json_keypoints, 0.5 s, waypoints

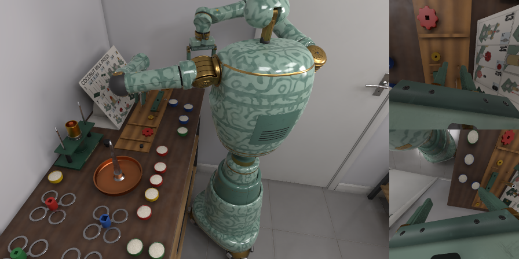R 313 161 314, 0 -1 -100, 0 100 -1, 110. L 345 473 107, -15 12 -98, 61 79 0, 30. Base. Camera -765 526 892, 71 -23 -67, -28 -96 4
{"right": {"points": [313.2, 161.5, 433.9, 312.8, 95.6, 314.4, 313.0, 225.5, 313.4]}, "left": {"points": [362.4, 459.3, 224.8, 360.2, 493.0, 107.0, 329.5, 453.5, 106.9]}, "base": [0.0, 0.0, 0.000]}

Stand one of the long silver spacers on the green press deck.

{"right": {"points": [313.5, 161.4, 433.7, 313.0, 95.5, 314.2, 313.1, 225.5, 313.2]}, "left": {"points": [448.6, 445.3, 266.9, 438.6, 481.0, 149.6, 414.0, 432.9, 149.5]}, "base": [0.1, -0.1, 0.000]}
